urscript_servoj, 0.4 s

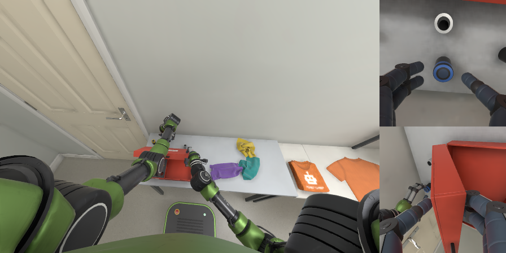R joints -48 -20 117 -54 -39 -107, 424 49 192, 50 35 -79, -84 -1 -54, 28, tips 0 -23 146, 12 22 147, -12 22 147. L joints -6 29 52 -39 -87 -79, 624 227 60, 0 -1 -100, -1 100 -1, 54, tips 0 36 145, 12 -35 147, -12 -35 147. Torso joints 744. Base. Camera 106 6 941, 59 5 -81, 8 -100 0
servoj([-0.8425, -0.3406, 2.0500, -0.9465, -0.6725, -1.8597]) # right
rq_move(198) # right
set_thumb([0.000, -0.023, 0.146]) # right
set_index([0.012, 0.022, 0.147]) # right
set_middle([-0.012, 0.022, 0.147]) # right
servoj([-0.1125, 0.5061, 0.9044, -0.6802, -1.5226, -1.3802]) # left
rq_move(145) # left
set_thumb([0.000, 0.036, 0.145]) # left
set_index([0.012, -0.035, 0.147]) # left
set_middle([-0.012, -0.035, 0.147]) # left
set_torso([0.744])
set_base([0.000, 0.000, 0.0000])

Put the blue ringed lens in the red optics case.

servoj([-0.8429, -0.3412, 2.0512, -0.9456, -0.6731, -1.8603]) # right
set_thumb([0.000, -0.023, 0.145]) # right
set_middle([-0.012, 0.021, 0.146]) # right
servoj([-0.1085, 0.5363, 0.7798, -0.6859, -1.4466, -1.3224]) # left
rq_move(143) # left
set_thumb([0.000, 0.037, 0.145]) # left
set_index([0.012, -0.035, 0.146]) # left
set_middle([-0.012, -0.035, 0.146]) # left
set_base([0.000, 0.000, 0.0002])
